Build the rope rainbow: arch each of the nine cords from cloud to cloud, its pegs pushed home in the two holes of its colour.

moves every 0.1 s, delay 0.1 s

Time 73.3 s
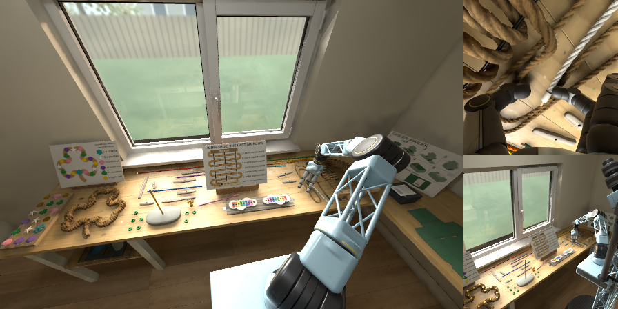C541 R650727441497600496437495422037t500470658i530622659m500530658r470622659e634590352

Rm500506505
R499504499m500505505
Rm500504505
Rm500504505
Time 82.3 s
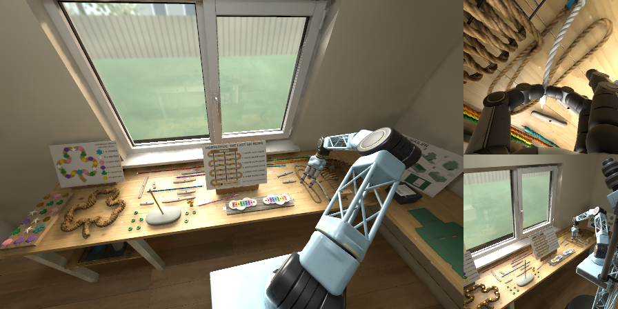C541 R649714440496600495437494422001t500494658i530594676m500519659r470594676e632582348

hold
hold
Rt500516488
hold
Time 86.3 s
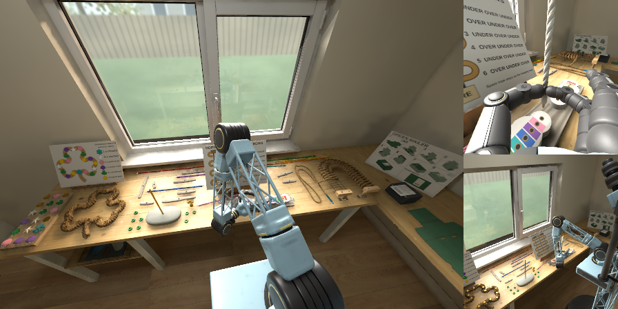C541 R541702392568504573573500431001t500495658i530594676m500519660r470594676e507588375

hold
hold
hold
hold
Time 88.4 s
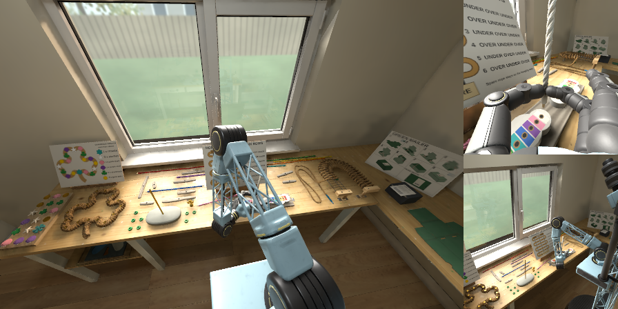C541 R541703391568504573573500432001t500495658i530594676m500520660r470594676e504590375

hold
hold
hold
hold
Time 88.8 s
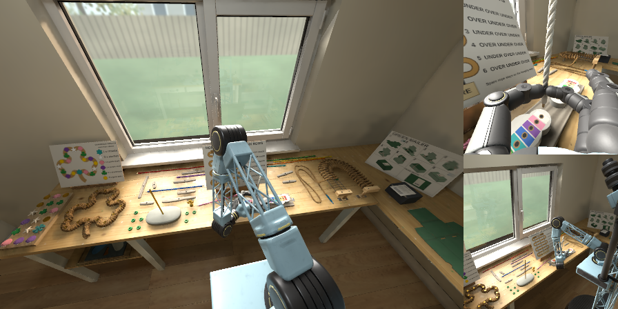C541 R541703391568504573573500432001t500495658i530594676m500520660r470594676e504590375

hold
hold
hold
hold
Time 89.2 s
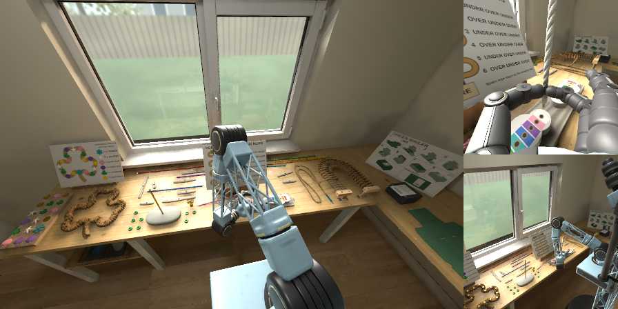C541 R541703391568504573573500432001t500495658i530594676m500520660r470594676e504590375

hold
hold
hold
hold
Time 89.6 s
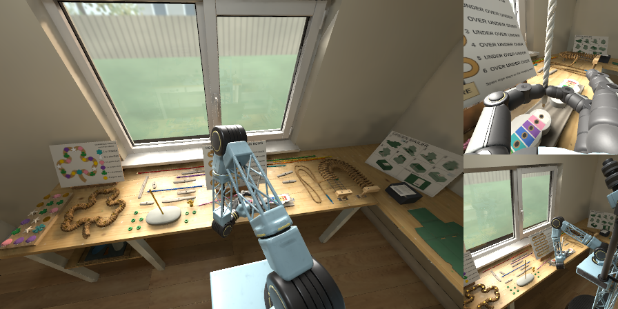C541 R541703391568504573573500432001t500495658i530594676m500520660r470594676e504590375

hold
R496503498e491502497
R493506496e483505494
R491507495e481506493
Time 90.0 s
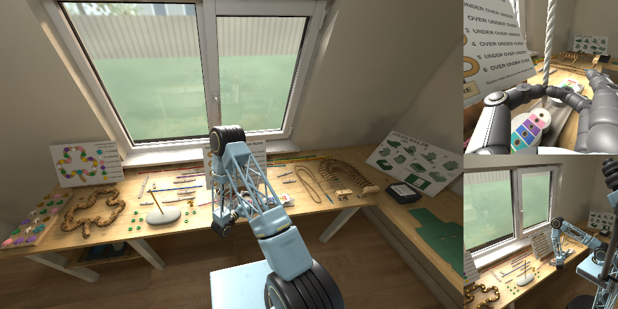C541 R540704391568504573573500432001t500495658i530594676m500520660r470594676e502591374

R493507495500501501500e483505493
R498506498e485504493
R501505502e488503494
R503505503500500500500e489503495
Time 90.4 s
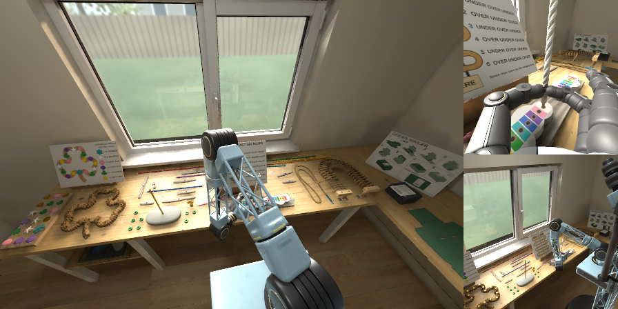C541 R538707390569504573573500431001t500495658i530594676m500520660r470594676e495593371

R504504503e488503494
R503504502e489502494
R502503501e490501494
R501502501e489500493
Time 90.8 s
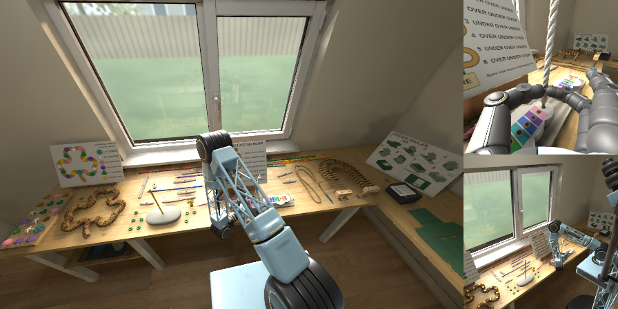C541 R540709391569504573573500431001t500495658i530594676m500520660r470594676e490594369

R501502501e489500493
R500503500e492502495
R500504500
R500503500
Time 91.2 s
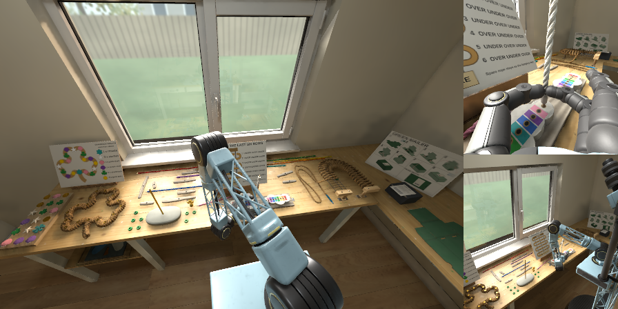C541 R540710391569504573573500431001t500495658i530594676m500520660r470594676e485595367

hold
hold
hold
R500502500499500501500
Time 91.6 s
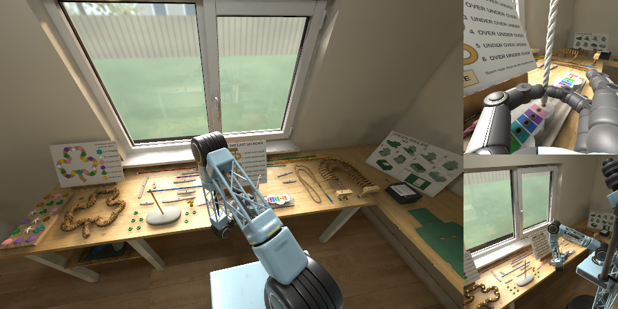C541 R540710391569504573573500431001t500495658i530594676m500520660r470594676e485595367

R500503499
R500504499498500501500
R500506499498499501500
R500507500
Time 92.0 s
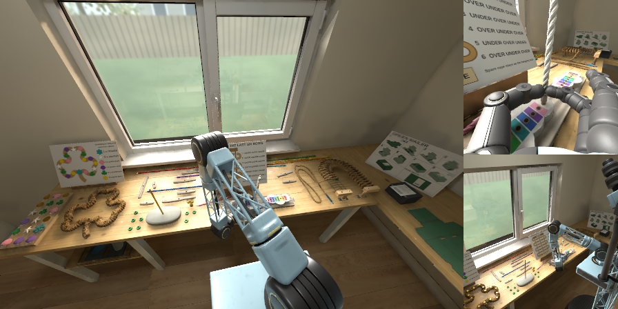C541 R540711391569506573573499431001t500495658i530594676m500520660r470594676e486594367

R500509500
R500509500
hold
R500505499
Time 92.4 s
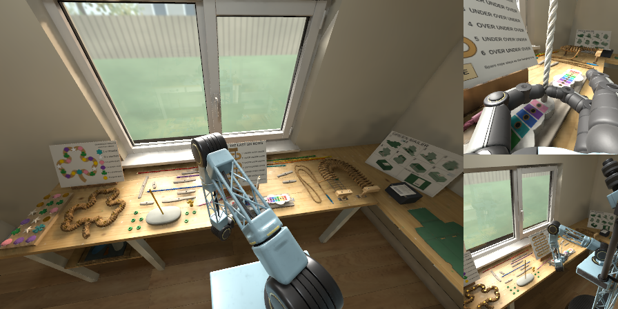C541 R540713391568506573573499432001t500495658i530594676m500520660r470594676e485596367

hold
hold
hold
hold
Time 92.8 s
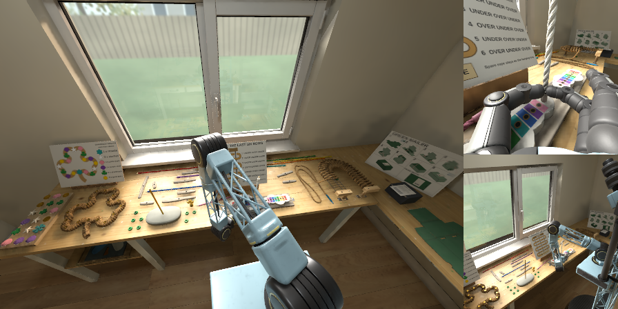C541 R539713391568506573573499432001t500495658i530594676m500520660r470594676e485597367

Rt500513490i500502499m500476486r500502499
R501504500t500501495i500513493m500486492r500513493
R500502500t500486500i500521487m500498498r500521487
R500501500t500480500i500526483m500504500r500526483
R499500499t500481501i500519487m500507501r500519487
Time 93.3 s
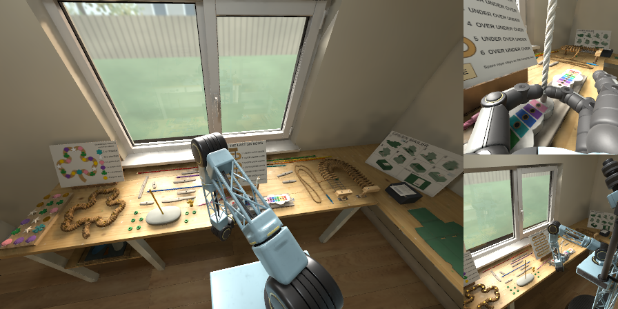C541 R540713391568507573573499432005t500489657i530608669m500518659r470608669e485596367

R499498498i500512491m500507502r500512491
R497496496t500494500m500503501
R495495495501501501500
R492490492505501505500
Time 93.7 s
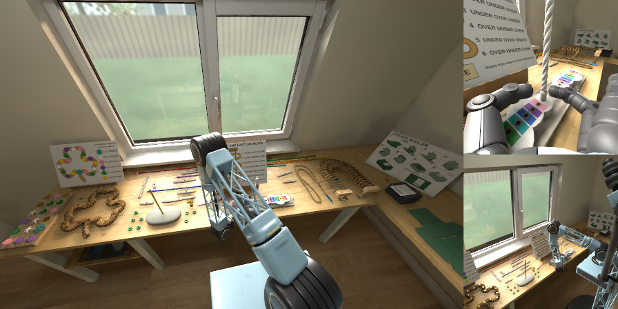C541 R538712389568507573573500432027t500474658i530624657m500525660r470624657e484595366

R491483491510501510500e501484495
R491473490517502517500e506474493
R492466492524504523500e507468489
R492462493529505527500e508464486
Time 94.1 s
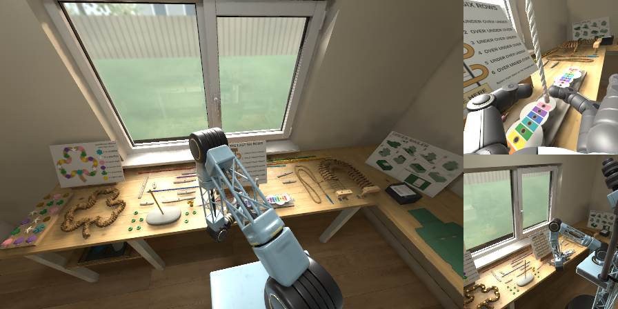C541 R535703385569507572569527432028t500473658i530625657m500525660r470625657e485588364

R492460493532505529500e509463485
R493461493534504531500e510464484
R493464494535504531500e509467484
R494468495534505530500
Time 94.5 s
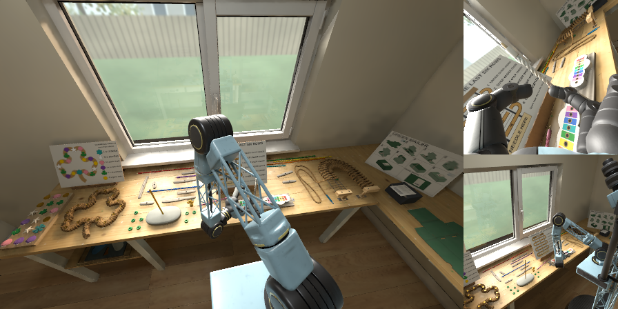C541 R531685382571505570534585460028t500473658i530625657m500525660r470625657e490568356

R495470495534505530500
R495474495535504530500
R495477496535504530500e505482487
R495482497535504529500e504486490
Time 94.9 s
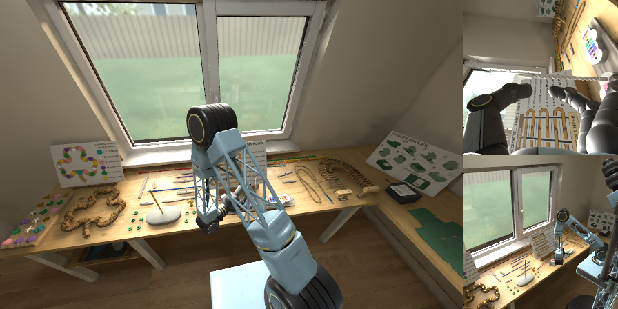C541 R529675380573503568494600501028t500473658i530625657m500525660r470625657e492560350

R497485497534504528500e503489491
R498490498533503527500e500493493
R499493499533503526500e499495495
R501497500533503526500e498499497
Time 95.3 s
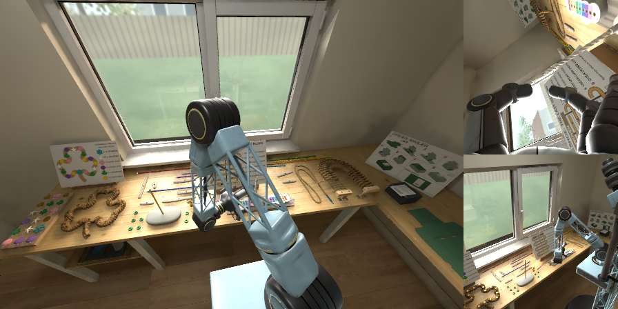C541 R528669379575502566456576548028t500473658i530625657m500525660r470625657e494554346

R502499501533503526500
R503501503531502525500
R505503504528502522500
R505504504522501518500e501504505
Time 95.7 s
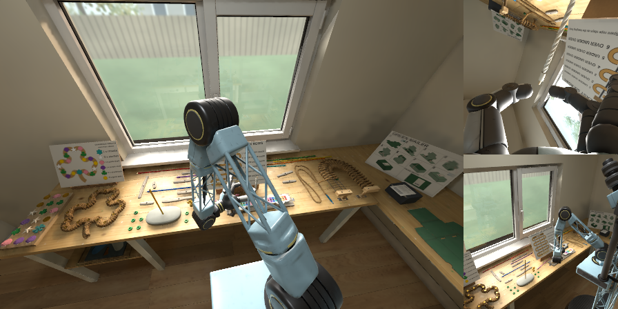C541 R529668380577501563439525575028t500473658i530625657m500525660r470625657e493554344

R505504504515501512500
R504503502508501507500
hold
hold
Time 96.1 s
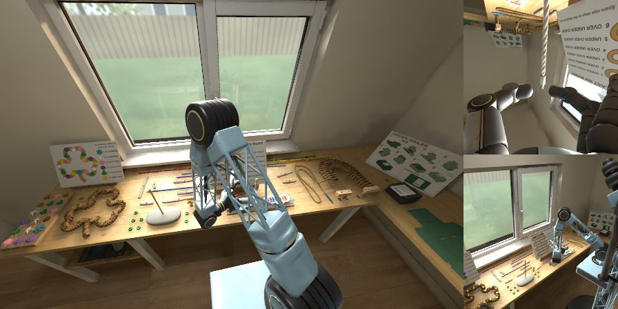C541 R531670381578501562438500578028t500473658i530625657m500525660r470625657e493555346

hold
hold
R502501503
R505503506500500499500
R508505510
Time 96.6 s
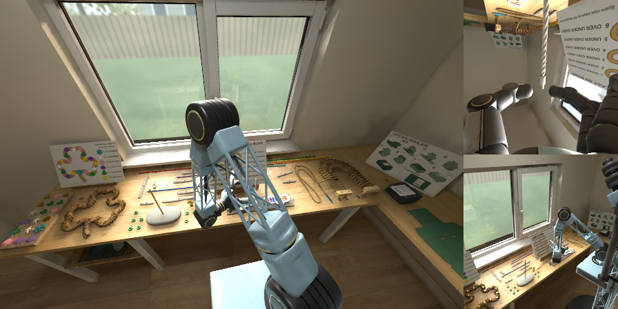C541 R531670381578501562438500578028t500473658i530625657m500525660r470625657e494555346

R510507513500499498500
R512506514
R513505514
R513503512
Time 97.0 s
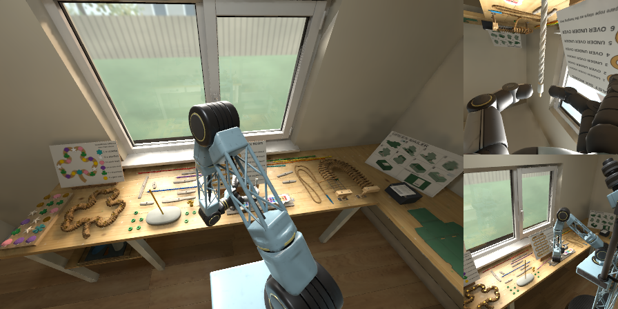C541 R535673386578499562438502578028t500473658i530625657m500525660r470625657e494558350

R512501509
R508500506
R505500504
hold
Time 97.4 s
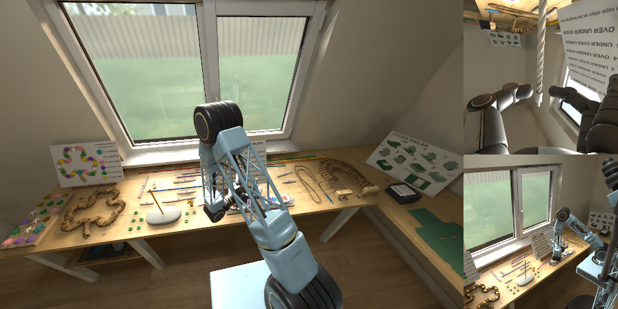C541 R540674391578499563437502578028t500473658i530625657m500525660r470625657e497559352

R501500501500500499500
hold
hold
R501500500499500501500t500503500m500498500
